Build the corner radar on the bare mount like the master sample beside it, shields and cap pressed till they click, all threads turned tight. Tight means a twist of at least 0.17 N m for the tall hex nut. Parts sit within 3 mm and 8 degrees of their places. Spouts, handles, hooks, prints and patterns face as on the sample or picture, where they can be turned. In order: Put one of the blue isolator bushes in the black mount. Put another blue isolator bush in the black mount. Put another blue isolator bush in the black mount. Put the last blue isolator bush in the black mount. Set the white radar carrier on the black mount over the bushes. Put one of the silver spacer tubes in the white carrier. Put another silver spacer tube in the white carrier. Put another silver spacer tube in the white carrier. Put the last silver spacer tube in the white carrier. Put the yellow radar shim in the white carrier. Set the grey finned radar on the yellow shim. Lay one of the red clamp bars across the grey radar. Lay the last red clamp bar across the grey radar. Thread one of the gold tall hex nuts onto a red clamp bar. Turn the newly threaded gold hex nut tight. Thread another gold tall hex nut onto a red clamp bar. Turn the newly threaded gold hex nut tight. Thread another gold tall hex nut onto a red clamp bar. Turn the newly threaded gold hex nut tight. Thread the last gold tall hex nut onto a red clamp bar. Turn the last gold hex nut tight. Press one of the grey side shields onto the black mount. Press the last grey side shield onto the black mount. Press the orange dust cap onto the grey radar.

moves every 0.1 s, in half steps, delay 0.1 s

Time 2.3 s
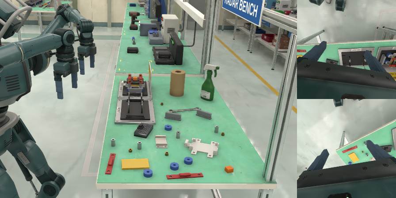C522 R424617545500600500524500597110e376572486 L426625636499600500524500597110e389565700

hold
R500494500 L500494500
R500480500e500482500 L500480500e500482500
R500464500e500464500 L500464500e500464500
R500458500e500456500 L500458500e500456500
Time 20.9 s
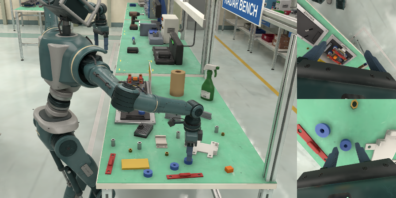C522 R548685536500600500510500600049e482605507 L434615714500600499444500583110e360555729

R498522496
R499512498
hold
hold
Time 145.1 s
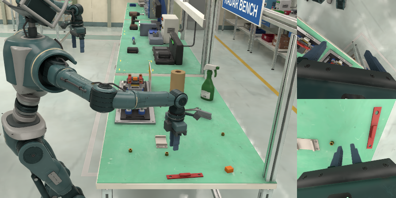C522 R533672530500600501529501404023e463605502 L404615697500600499447500585110e331555715

R532510426499522498500
R523508450499516498500
R514504472
R506502489498502501500
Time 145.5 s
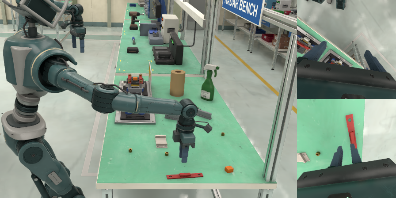C522 R539674516500600501515501401023e465606504 L404615697500600500447500585110e331555715

hold
hold
hold
R501508497500500500503
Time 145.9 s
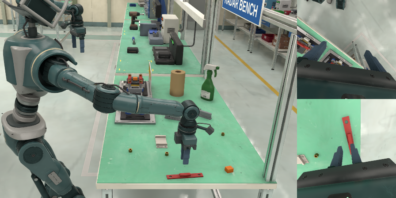C522 R539675515500600500515500401023e465606504 L404615697499600499447500585110e331555715

R502518495
R504534489
R505544487
R504544489
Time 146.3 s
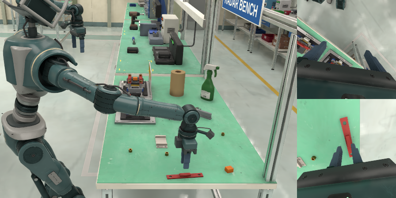C522 R540681513500600500515500401026e467608506 L404615697499600500447500585110e331555715

R503540492e508504512
R503530497e507506510
R502520499e505508506
R500512500e499502503
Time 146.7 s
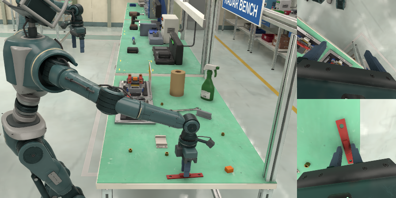C522 R540688512500600500515500401026e468610508 L404615697499600499447500585110e331555715

hold
hold
hold
R500500500500500500474
hold
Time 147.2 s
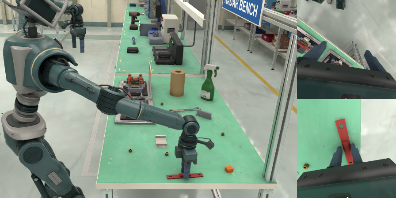C522 R541688512500600500515500401026e469609508 L404615697499600500447500585110e331554715

hold
hold
hold
hold
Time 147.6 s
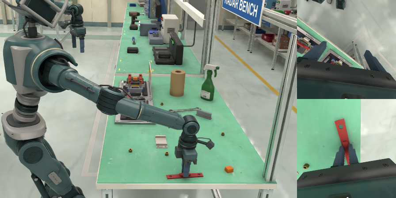C522 R541688512500600500515500401013e469609508 L404615697499600499447500585110e331554715

R500492500
R500482500
R498462505500496500500
R497444512500490500500
R491442528500484500500
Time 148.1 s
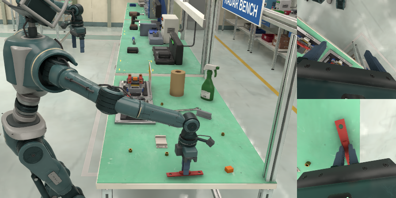C522 R540683513500600500517500401013e467607506 L404615697499600499447500585110e331554715

R483454549500480500500
R476470572500478500500
R472480588500476500500
R470484599500472500500
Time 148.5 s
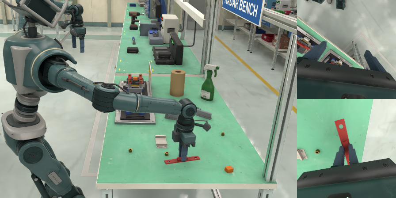C522 R536674525501600500531500405013e465604503 L404615697499600500447500585110e331554715

R469486600500472500500
R468488603501472502500
R468488603501472502500
R468486604500472500500
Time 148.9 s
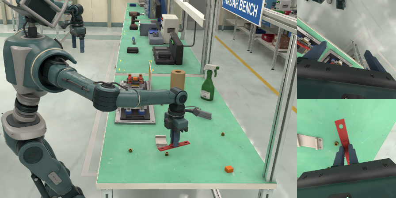C522 R530671546500600500550500414013e467605506 L403615697499600500447500585110e331554715

R468486604500472500500
R469486602500472500500e530498537
R468486603501472502500e529498540
R468486603501472502500e532498547
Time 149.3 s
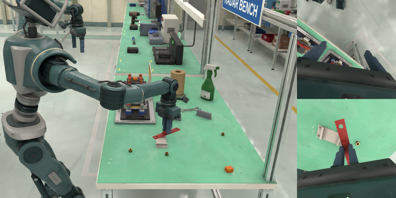C522 R523668568501600499567499426013e473605513 L404615697499600500447500585110e331555715

R468486603500472500500
R470486604500472500500
R469486602500472500500
R469486602502472499500
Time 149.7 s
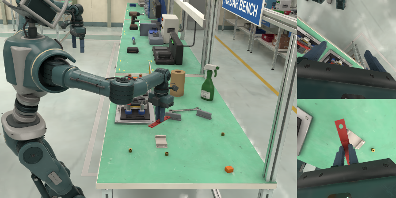C522 R516665590500600499581499441013e480605526 L404615697499600500447500585110e331555715

R469486602502472499500
R469486602501472502500
R469486602500472500500
R468486603500472500500
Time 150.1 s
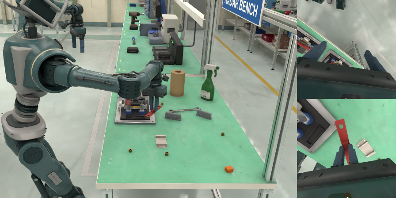C522 R509662612500600500591500459013e485606542 L404615697499600500447500585110e331555714

R468486603500472500500e511488587
R468484604500472500500
R471486601502472499500
R470488599502472499500
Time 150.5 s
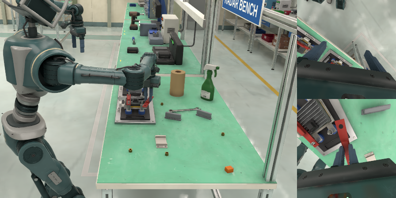C522 R502659634500600499598500479013e486604562 L403615697499600500447500585110e331554715

R471486596502474499500
R476490583500478500500
R482502563500482500500
R488514541500486500500
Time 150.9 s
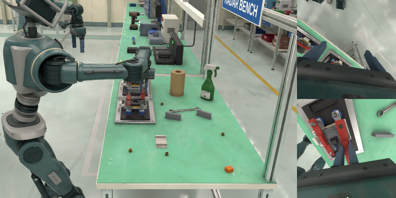C522 R496657653500600500600500497013e483603579 L403615697499600500447500585110e331554715

R492524521500490500500
R498520505502494499500
R500510500
hold
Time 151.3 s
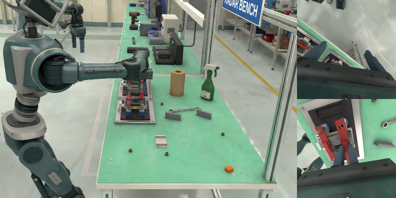C522 R495661657501600500600499504013e483605582 L404615697499600500447500585110e331555715

hold
R502510499
R502520499
R502524499
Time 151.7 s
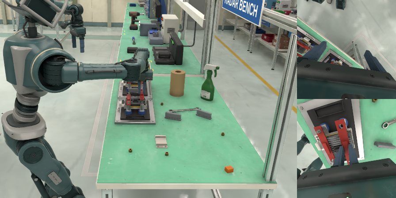C522 R495663657500600500600500504013e483606582 L404615697499600500447500585110e331555715

R502520499499498498500
hold
R500504500500500500500
hold
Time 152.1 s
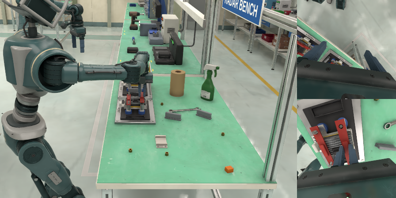C522 R495666657501600500600499504013e482607582 L404615697499600499447500585110e331555715

hold
R500508500
R500516500
R500518500
R501514502
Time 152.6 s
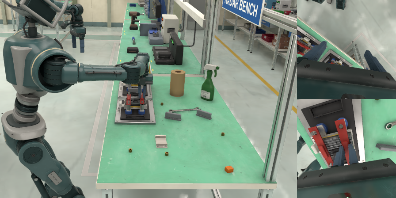C522 R495669657501600500600499504013e482608582 L404615697499600499447500585110e331555715

hold
R500502500
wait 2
R500502500500500500510
hold
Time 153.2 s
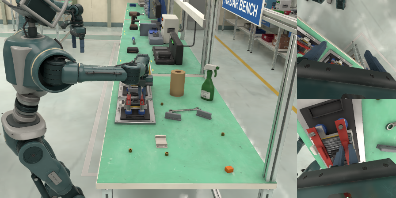C522 R495669657501600500600499504016e482609582 L403615697499600500447500585110e331555715

hold
hold
R500492500
R500480500
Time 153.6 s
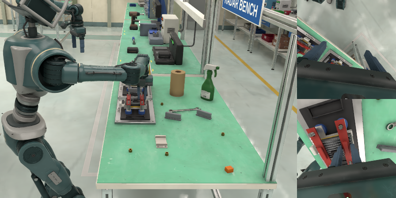C522 R495669657501600500600499504023e482609582 L404615697499600499447500585110e331555715

R499462498500496500500
R498444495500486500500
R497444479500474500500
R495460456500464500500
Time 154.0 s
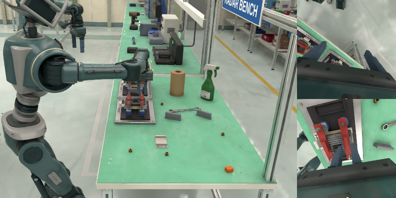C522 R495659655501600500599499514023e483604580 L403615697500600499447500585110e331555715

R494484433498454501500
R491504418498448501500
R489518408500442500500
R489522398500436500500
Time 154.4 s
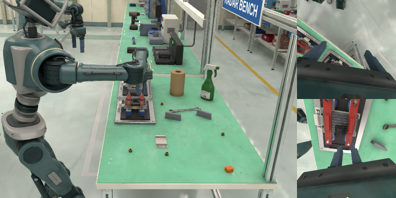C522 R493659639501600500587499550023e486604563 L404615697499600499447500585110e331555715

R490522395498434501500
R487522394498434501500
R487522394498434501500
R488522396498434501500
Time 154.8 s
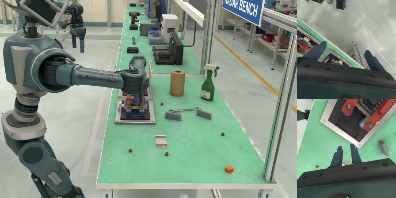C522 R491663616501600501553499585023e485605540 L404615697499600499447500585110e331555715

R488522396498434501500
R488520396498434501500
R488520396498434501500
R488522396498434501500
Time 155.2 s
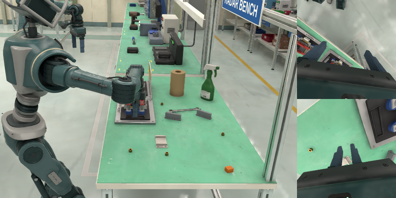C522 R489668594501600501508499600023e476605519 L404615697499600499447500585110e331555715

R488522396498434501500
R488522396498432501500
R490520401498436501500
R492518409498440501500
